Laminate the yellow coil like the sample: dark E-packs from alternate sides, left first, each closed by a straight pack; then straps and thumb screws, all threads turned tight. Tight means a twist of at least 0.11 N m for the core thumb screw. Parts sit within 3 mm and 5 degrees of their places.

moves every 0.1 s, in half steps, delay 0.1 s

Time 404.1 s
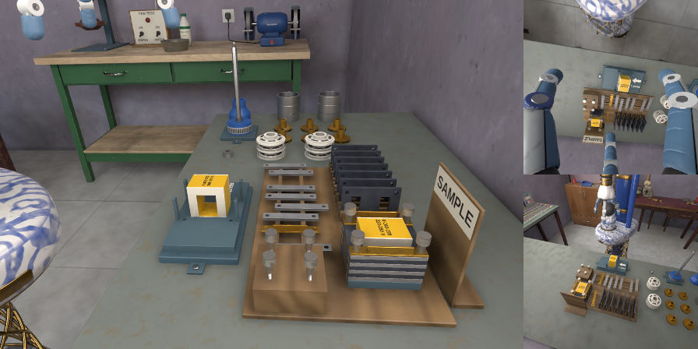C528 R452501360500600500544500590142t500418647i571541647m429541647e371441349

hold
R500496500
R500484500e500484500
R500468500e500466500
R500456500e500456500
R500450500e500458500
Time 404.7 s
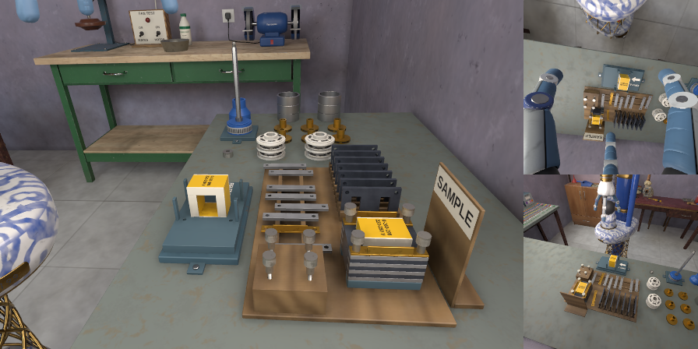C528 R452494360501600500544500590142t500418647i571541647m429541647e371435349

R500450500e500460500
R500458500e500460500
R500460500e500458500
R500458500e500458500
R500458500e500458500
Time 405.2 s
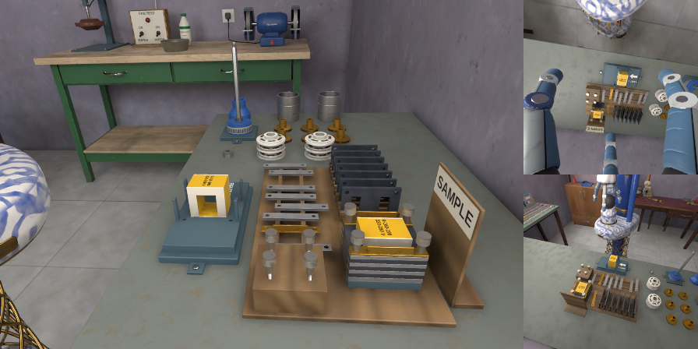C528 R452482360500600500544500590142t500418647i571541647m429541647e371424349

R500458500e500458500
R500460500e500458500
R500470500e500458500
R500484500e500472500
hold
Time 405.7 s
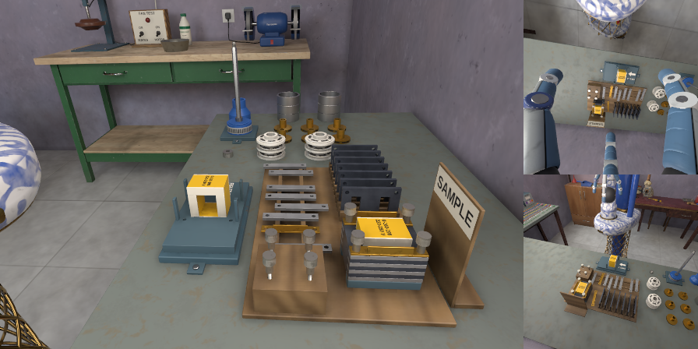C528 R452473360500600500544500590142t500418647i571541647m429541647e371413349

hold
hold
hold
hold
B501506505
B502514514
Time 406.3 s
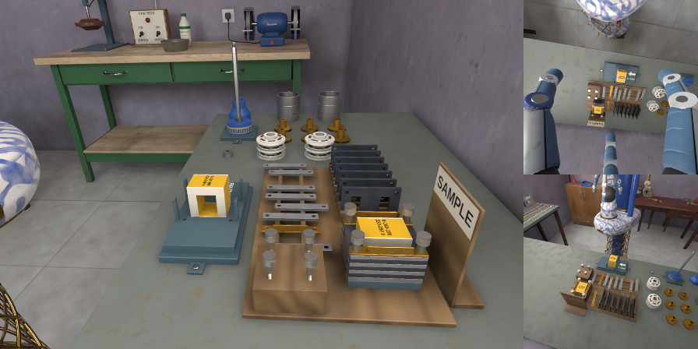C528 R452473360501600500544500590142t500418647i571541647m429541647e371413350

B503524523
R501500503 B504532530
B505540537
B506544542
B506548546
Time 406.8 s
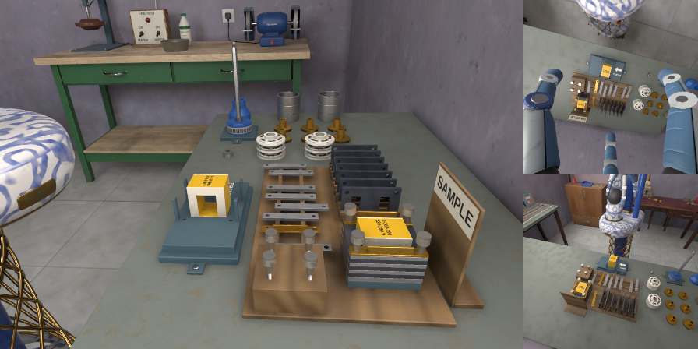C528 R459473385501600500534500594142t500418647i571541647m429541647e378413363

B506550548
B505550547
B505548546
B505544541
B505538536
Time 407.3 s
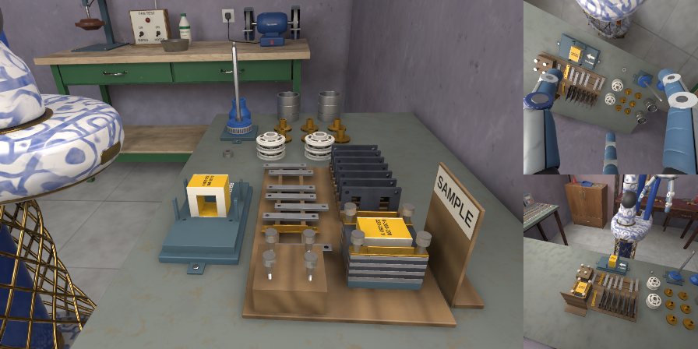C528 R466473430501600500516500599142t500418647i571541647m429541647e392413396

B504531529
B503522521
B502513513
hold
hold
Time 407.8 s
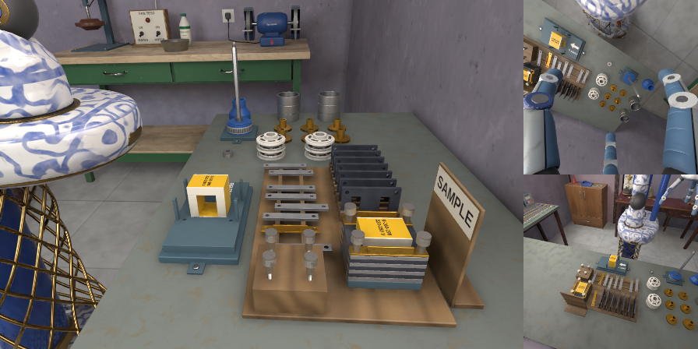C528 R466473447501600500508500600142t500418647i571541647m429541647e395413408

R509502494500506500500t500501500i499500500m501500500 B500500500
R520508494500516500500t500507500i494497500m506497500
R535516489500528500500t500512500i490494500m510494500
R549522479500540500500t500511500i491494500m509494500
R554532470500552500500t500508502i489493503m511493503
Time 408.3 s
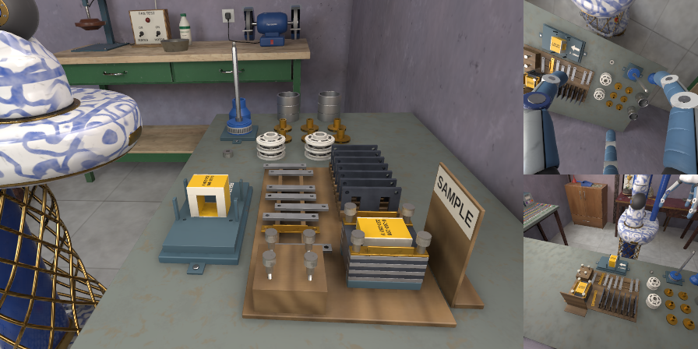C528 R473476444500600500529500596126t500429647i562536647m438536647e400414409

R554544466499560502500t500496500i500500499m500500499
R549550460499562502500t500498499i500500499m500500499
R541556457497562501500t500499498
R536560454497564501500t500504500i498499500m502499500
R536560454496564502500t500519502i477487501m523487501
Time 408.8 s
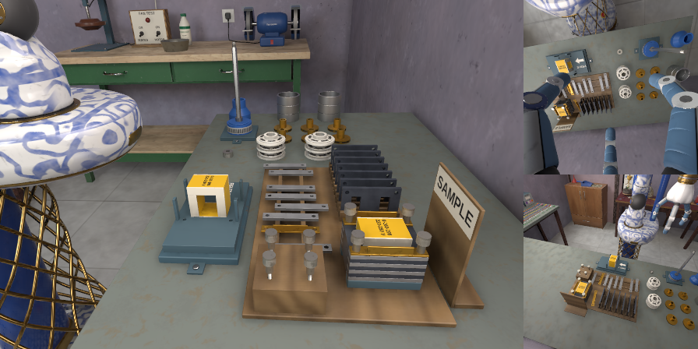C528 R486491433498600499578503563122t500430647i559534647m441534647e410416411

R536560457498562503500t500502500i500501500m500501500
R538560458499564502500i504503499m496503499
R541560457499564502500
R544560456499562502500
R547562459498562503500
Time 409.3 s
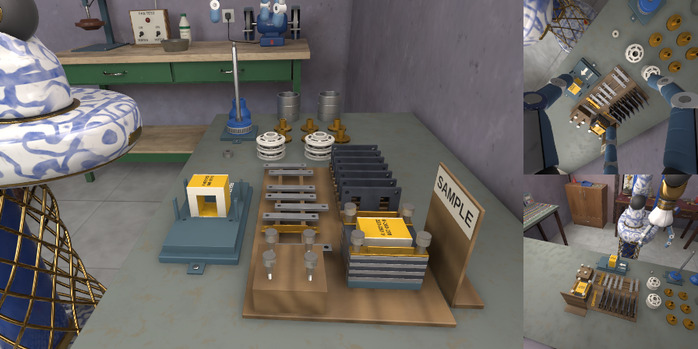C528 R496506422494600500599506513119t500432647i558534647m442534647e421419412

R548562457500564504500i501500500
R551562456501564503500
R553560457502564501500
R555562457502564501500
R556562455502562501500
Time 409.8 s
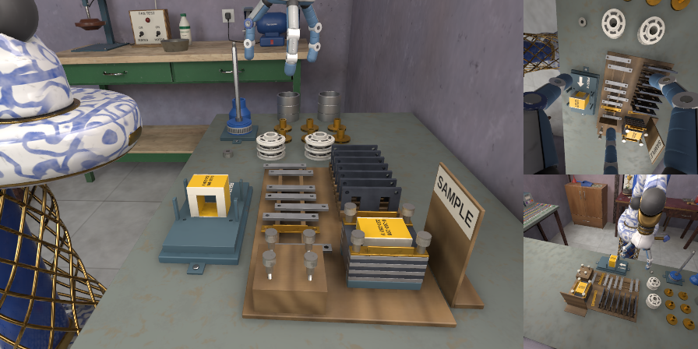C528 R509524410491600505588510453121t500432647i559534647m441534647e438428412

R557560453502562501500
R558560452502564501500
R562562449502564501500
R563562448503562499500
R562560446504562498500
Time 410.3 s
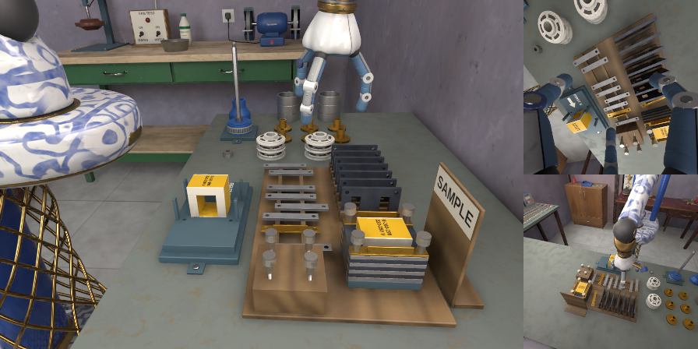C528 R526541397493599511545513411121t500432647i559534647m441534647e456444408

R560558445503562499500
R554554451503554499500
R544548459504542498500
R529532473502528497500
R518520486501516498500
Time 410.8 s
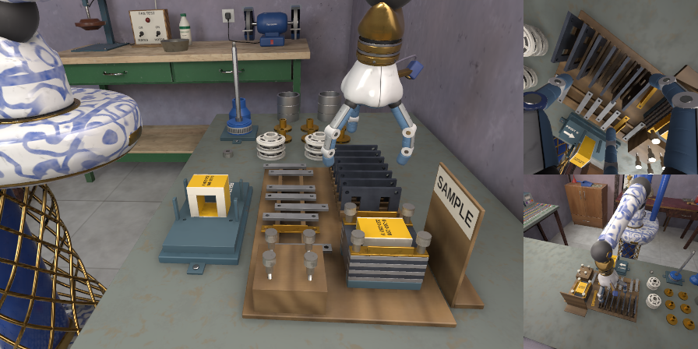C528 R540557383500599516495516401121t500432647i559534647m441534647e468465399

R508508495499506497500
R501502498
hold
R500498500500500500500
hold
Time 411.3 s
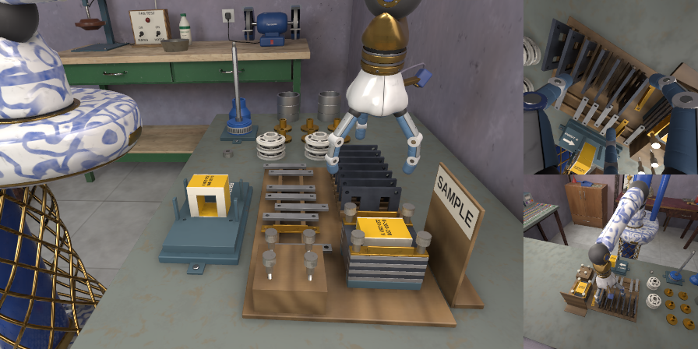C528 R541558382502599516493516401121t500432647i559534647m441534647e469466399

hold
R501510498507500500500
R504520493513500498500
R506530490517500499500
R506536490519500500500
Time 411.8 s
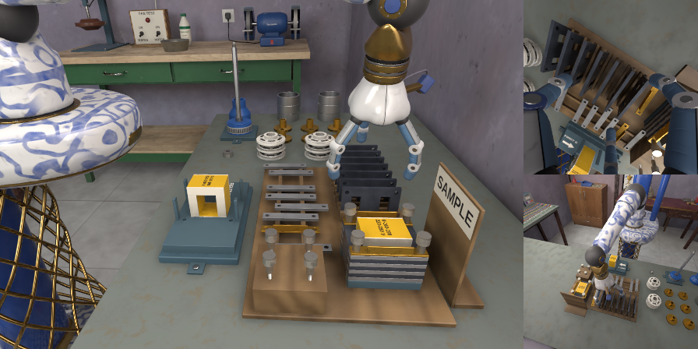C528 R542561382502598522493522403121t500432647i559534647m441534647e469469396

R504532490513500498500
R500522496506500499500t500503500i498499500m502498500
R500510500t500509500i493496500m507495500
R501504498t500506500i499499500m501499500
R500502496t500504501i495497501m506497501
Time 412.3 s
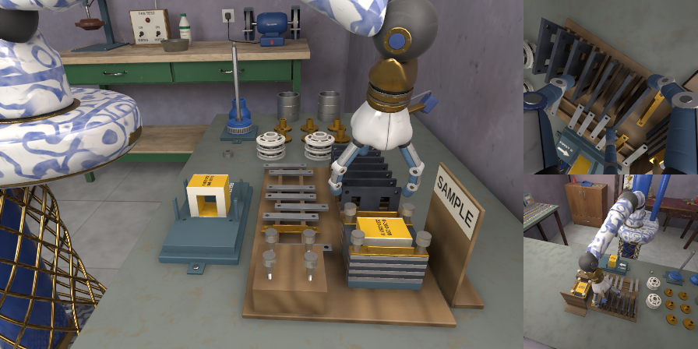C528 R543567381502596529493529405112t500437647i556532647m444532647e471476390

R499502494498500499500t500505501i491495501m509495501
Rt500507501i488493501m513493501
R499500497497500501500t500507500i488494500
R499500497m512496500
hold
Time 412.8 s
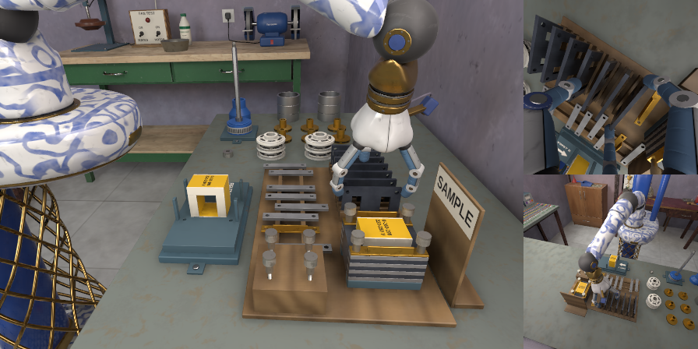C528 R543568379502596528493528404101t500446647i554528647m447527647e471477390

Rt500501500
Rm511497500
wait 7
R498492499
R498484499
R497472501
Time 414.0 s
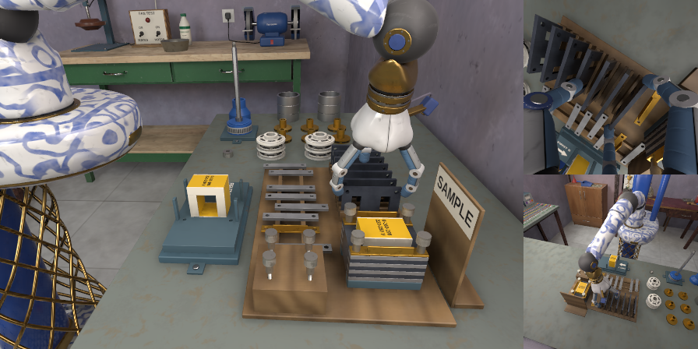C528 R542567379502596528493528404100t500446647i554527647m447527647e471476390

R493458500
R485440502497500501500
R474432507496500500500
R457438513493500500500e470420538
R437452517489502503500
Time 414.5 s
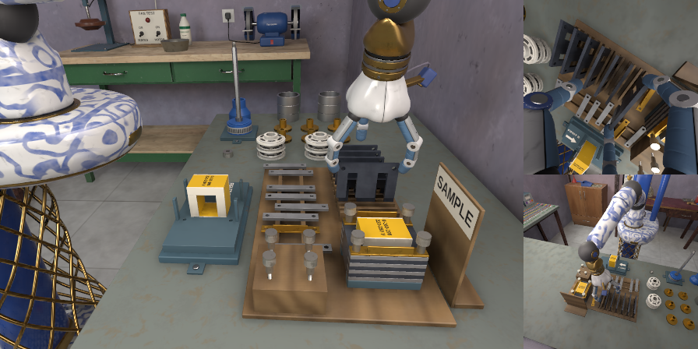C528 R538553380503597526493526404100t500446647i554527647m447527647e465460395

R419470525483504504500
R407488529481504504500
R398498531479504503500
R397502530478502505500
R397504530478502505500
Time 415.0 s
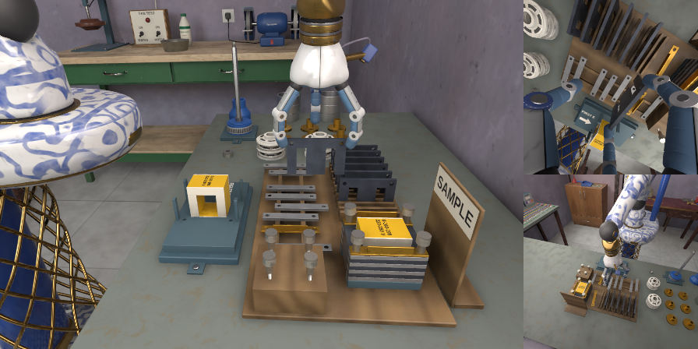C528 R514548387502599510489510401100t500446647i554527647m447526647e450438410

R396506532476504504500
R397506530476504504500
R402508529478504505500
R411520525481504507500
R423536521485504505500
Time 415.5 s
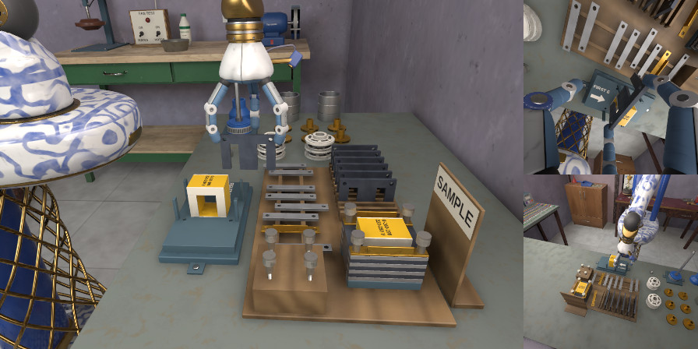C528 R487550395500600491485491402100t500446647i554527647m447526647e435428423

R446546516489502503500
R463550510492500502500
R480542506
R491526504
R496512500
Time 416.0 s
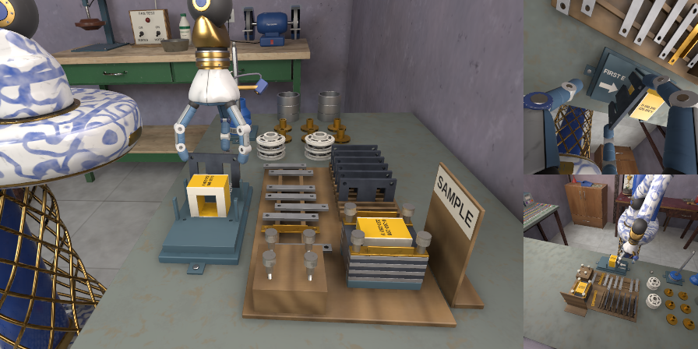C528 R475562398498599483484483403099t500446647i554527647m447526647e438432428

hold
hold
hold
hold
hold
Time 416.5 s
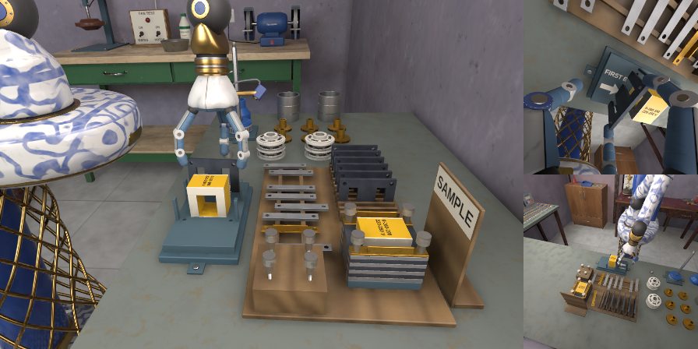C528 R475563398498599483484483403099t500446647i554527647m447526647e438432428

hold
R500500496
R502502489499502502500
R501502487
R503500488
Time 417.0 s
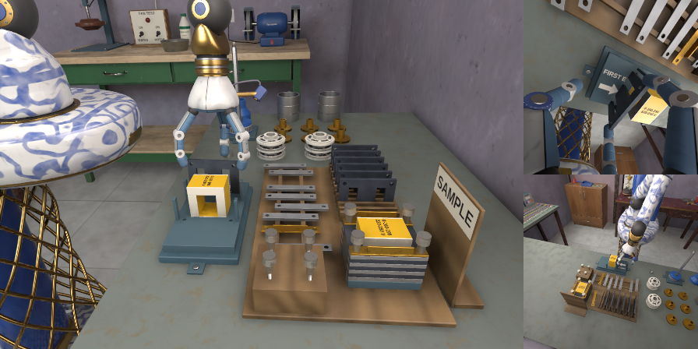C528 R475564396497599483484483403099t500446647i554527647m447526647e440433427

R504500490
R504500493
R503498492500494500500
R497498489500490500500
R494500487500488500500
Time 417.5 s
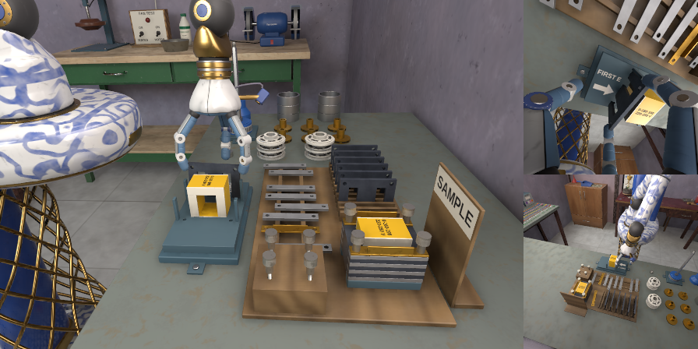C528 R476564394497599483486483402099t500446647i553527647m446526647e440433425

R494502487500490500500
R497504493500494500500
R500506500
R500504507
R500502512
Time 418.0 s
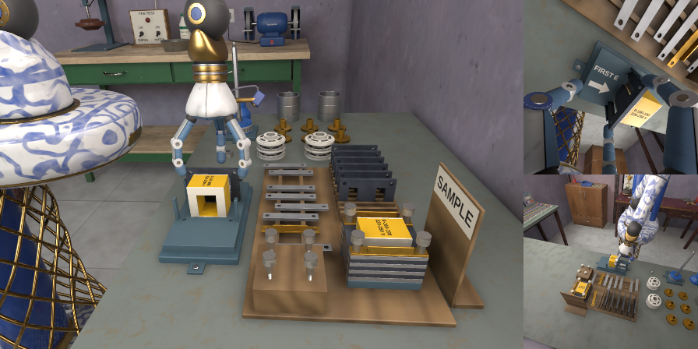C528 R475565392498599483492483402099t500446647i553527647m446526647e441433424

R499502516
R500504519
R502502513
hold
hold
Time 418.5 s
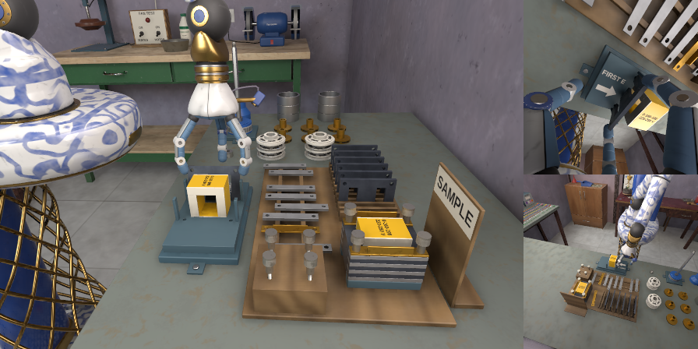C528 R475566396498599483492483402099t500446647i553527647m446526647e441433426

hold
hold
R499504509
R500510519
R503522530
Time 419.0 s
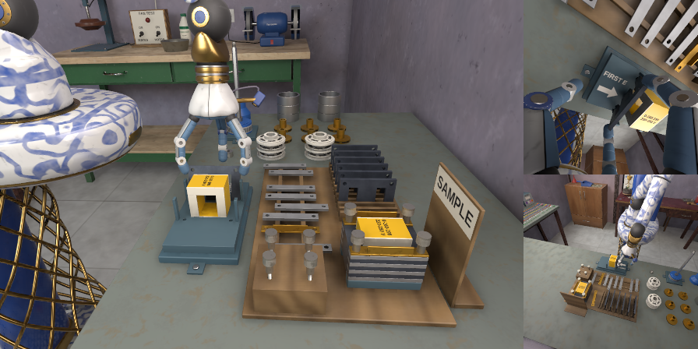C528 R475567397498599483492483402099t500446647i554527647m446526647e441434426

R504532535
R503536530
R500536519
R501524503
R499512490
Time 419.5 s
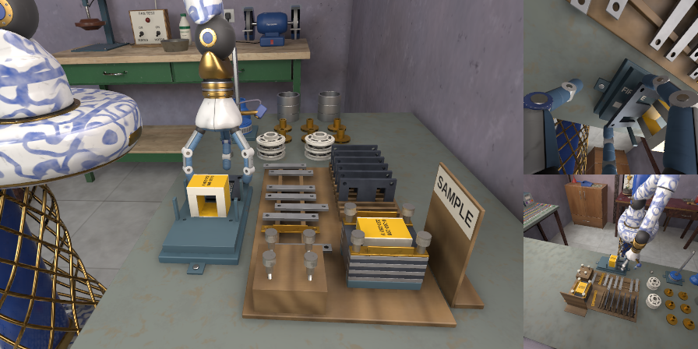C528 R476576404498599483492483402099t500446647i554527647m446526647e447440431

R498502487
R499498490
hold
hold
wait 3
R500500493498500499500
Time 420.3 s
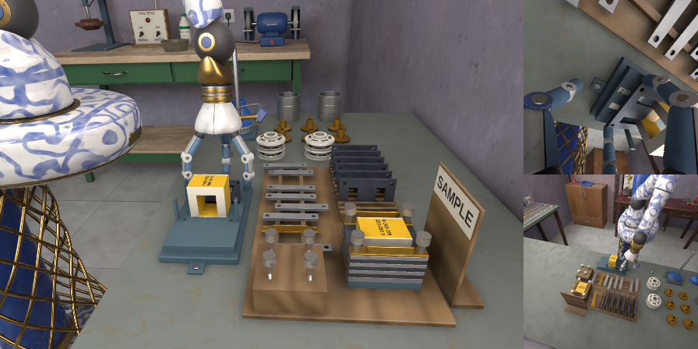C528 R476576402498599483492483402099t500446647i554527647m446526647e448440429

R498500487
R498500480494500501500
R499502476490500501500
R498502480
R498500485494500501500
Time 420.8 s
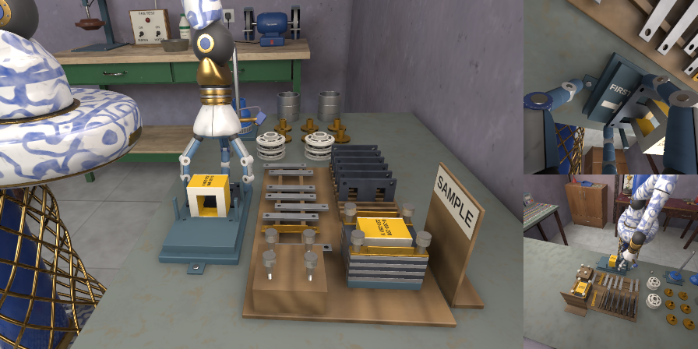C528 R475577398498598479492479402099t500446647i554526647m446526647e448442431

R498498492497500501500
hold
R500500500
hold
hold
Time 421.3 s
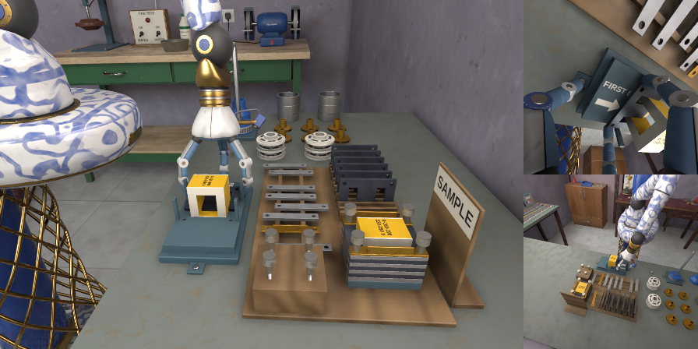C528 R475577396498597477492477403099t500446647i554527647m446526647e448442431

hold
Rt500499500i491498501m509498501
Rt500494500i497502501m503502501
Rt500488499i503506500m497506500
Rt500487499i505507499m495507499
Ri505507499m495507499
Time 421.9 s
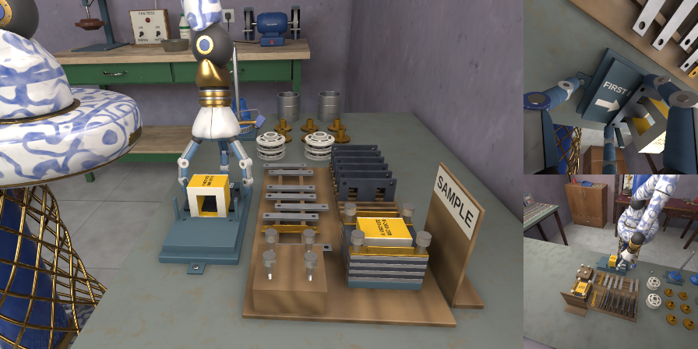C528 R475577396498597477492477403108t500439647i555530647m445529647e449442431

hold
Rm499502500
hold
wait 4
R501500503
Ri499501500
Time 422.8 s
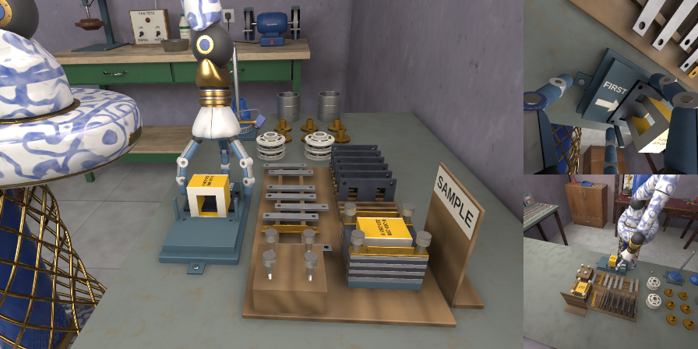C528 R475577396498597477492477403121t500432646i560535646m441534647e448442432

R500498504i499500500
R500498507i499499500
R500500514
R502500523
R501500524t500505500i495497500m505497500
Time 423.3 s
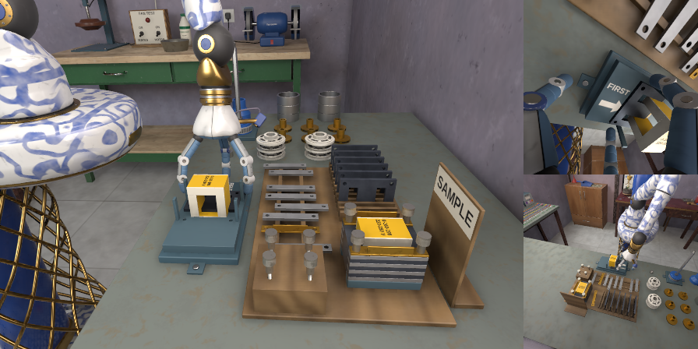C528 R475577398498597477492477403120t500432646i559535646m441534647e448442433

R499500516t500511500i490494500m509494500
R500500507t500502501i497498501m503498501
R500500500t500505501i493496501m507496501
R500500496t500499500i497498500m503499500
R499500494t500506499i497498499m503499499
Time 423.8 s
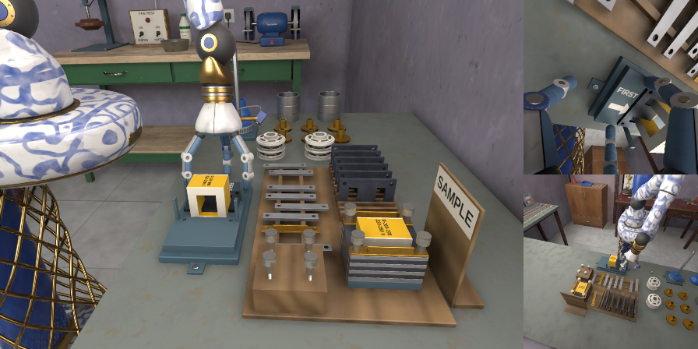C528 R476577402498597477492477403107t500438647i553531647m447530647e447443436

Rt500502499i498499499m502499499
R499498497t500503500
Rt500499500i497498500m503498500
Rt500505500i492495500m508495500
Rt500501500i499499500m501499500
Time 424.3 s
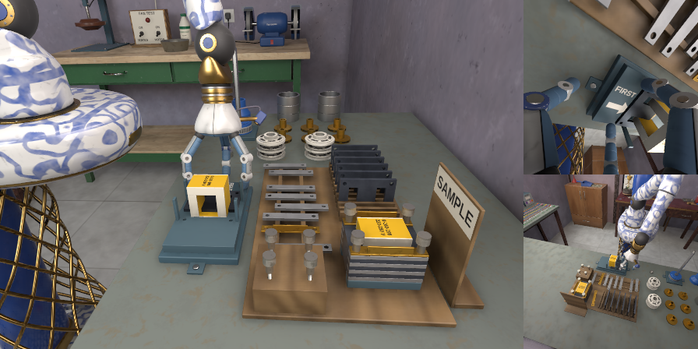C528 R476577401498597477492477403096t500442647i548528646m452528647e447442435

R499500497t500501500i502501500m498501500
R499500490
R500502486
R499502483
R499500483
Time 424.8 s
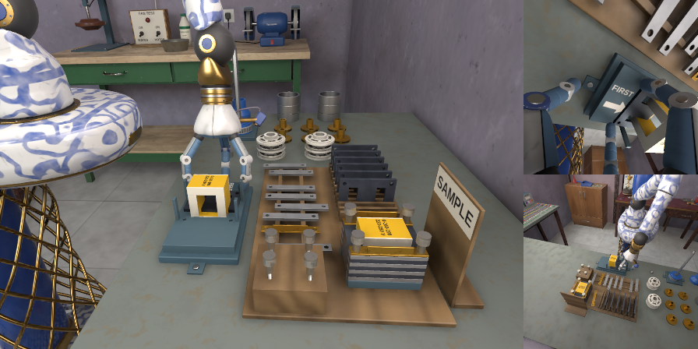C528 R475577398498597477492477403095t500444647i548527646m452527647e448443433

R498498487i501501500
hold
R501500503
R502500508i500502500
R502500513i500501500
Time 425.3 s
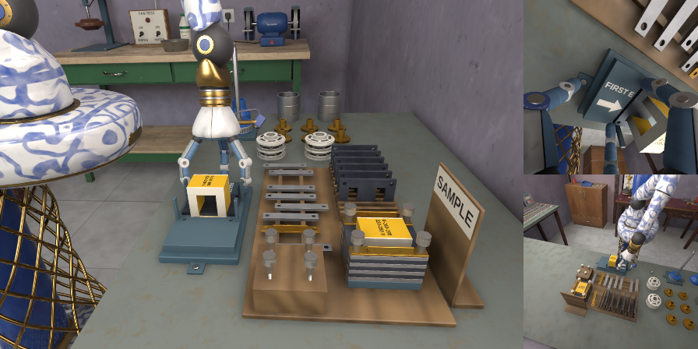C528 R475577397498597477492477403096t500444647i549528646m452528647e448442432

R500500512
Ri500499500
hold
hold
hold
R500500496
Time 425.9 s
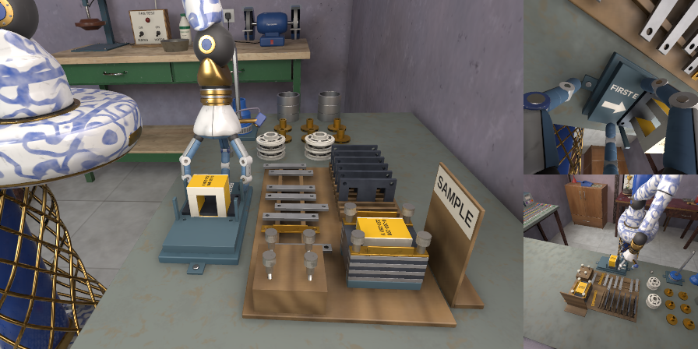C528 R475577399498597477492477403096t500444647i549528646m451528647e448443434

R500500493
R499500490
R499498490
R499498490
hold
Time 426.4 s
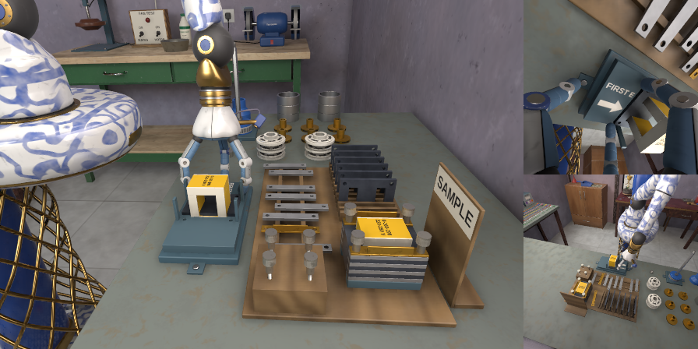C528 R475577396498597477492477403096t500444647i549528646m451528647e448442432

R500500500
R501500506i500501500
R501500510
R502500513
hold
